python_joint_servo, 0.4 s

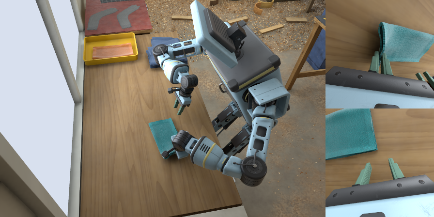R joints 104 21 -87 129 -118 100 -78, 376 -37 64, 28 2 -96, 6 -100 -1, 47. L joints 106 58 -84 111 -84 74 53, 466 224 57, -4 -33 -94, 6 -94 32, 7. Torso joints 382. Base. Camera 741 886 1198, -19 -63 -75, -96 29 0
right.servo_j([1.818, 0.363, -1.516, 2.254, -2.060, 1.750, -1.370])
right.gripper.move(0.047)
left.servo_j([1.842, 1.012, -1.464, 1.937, -1.473, 1.298, 0.930])
left.gripper.move(0.007)
torso.move(0.382)
base.move(0.000, 0.000, 0.000)

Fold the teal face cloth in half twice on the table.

left.servo_j([1.801, 1.045, -1.479, 1.934, -1.485, 1.226, 0.876])
left.gripper.move(0.008)
